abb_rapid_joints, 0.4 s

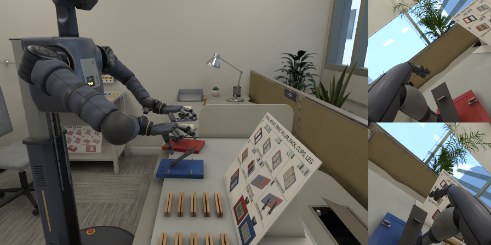R joints 61 21 -111 117 -22 -100 106, 479 -13 152, 63 2 -78, 78 3 63, 96, tips 15 -12 123, 24 104 125, 6 105 125, -10 40 66, -21 39 59. L joints 0 70 -45 128 -44 -41 101, 464 249 152, 61 -12 -78, -77 15 -62, 96, tips 15 11 123, 24 -105 125, 6 -105 125, -10 -40 66, -22 -39 60. Torso joints 726. Base. Camera 600 -990 541, -11 95 -29, 99 11 -1
T_ROB_R: MoveAbsJ [61.1,21.4,-110.9,117.4,-22.5,-99.8,105.5], vmax, fine, tool0;
T_ROB_R: g_MoveTo 96.0;
T_ROB_R: Set_thumb [15.3,-11.5,123.3];
T_ROB_R: Set_index [23.7,103.8,125.0];
T_ROB_R: Set_middle [6.0,105.4,125.3];
T_ROB_R: Set_ring [-10.1,40.4,66.0];
T_ROB_R: Set_little [-21.5,38.9,59.4];
T_ROB_L: MoveAbsJ [0.2,69.6,-44.8,127.9,-43.7,-41.1,100.8], vmax, fine, tool0;
T_ROB_L: g_MoveTo 96.0;
T_ROB_L: Set_thumb [15.2,11.5,123.2];
T_ROB_L: Set_index [23.7,-105.1,124.5];
T_ROB_L: Set_middle [6.4,-105.2,125.4];
T_ROB_L: Set_ring [-10.3,-40.4,66.2];
T_ROB_L: Set_little [-21.6,-38.6,59.7];
Set_torso [725.9];
Set_base [0.0,0.0,0.0];

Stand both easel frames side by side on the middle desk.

T_ROB_R: MoveAbsJ [58.7,22.9,-118.1,118.5,-34.9,-100.4,108.1], vmax, fine, tool0;
T_ROB_R: g_MoveTo 75.8;
T_ROB_R: Set_thumb [15.4,2.2,126.4];
T_ROB_R: Set_index [23.2,96.8,126.6];
T_ROB_R: Set_middle [6.0,98.3,126.0];
T_ROB_R: Set_ring [-10.1,40.5,65.0];
T_ROB_R: Set_little [-21.3,39.4,58.4];
T_ROB_L: MoveAbsJ [-8.6,73.1,-44.2,124.2,-71.5,-40.1,124.4], vmax, fine, tool0;
T_ROB_L: g_MoveTo 78.7;
T_ROB_L: Set_thumb [15.2,-0.6,125.6];
T_ROB_L: Set_index [23.5,-98.7,125.9];
T_ROB_L: Set_middle [6.3,-97.9,125.9];
T_ROB_L: Set_ring [-10.4,-40.4,65.2];
T_ROB_L: Set_little [-20.9,-39.1,58.7];
